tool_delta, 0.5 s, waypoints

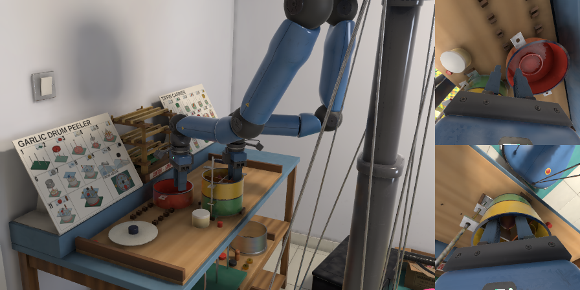R 77 589 1434, 0 100 0, 35 0 -94, 34. L -119 594 1399, 0 100 0, -45 0 89, 30. Base. Camera 1480, 1 30 95, 100 -3 0

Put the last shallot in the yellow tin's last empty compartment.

R500500500500500500515 L498499518501499501500 B500500500
